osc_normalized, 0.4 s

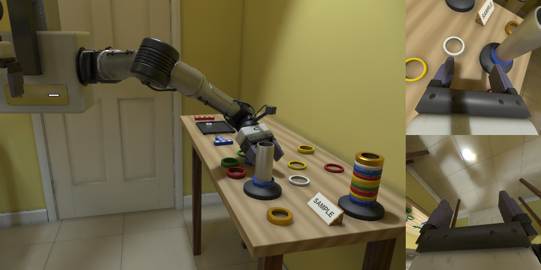R 441 84 275, 0 0 -100, 0 -100 0, 94. L 318 743 61, 70 43 -58, 52 -85 0, 72. Base. Camera 1143 534 394, -95 3 -31, 3 100 1

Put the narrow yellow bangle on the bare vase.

[0.000, 0.000, 0.000, 0.000, 0.000, 0.000, -1.00, -0.295, 0.492, 0.025, 0.003, -0.002, 0.258, -0.53, 0.000, 0.000, 0.000]
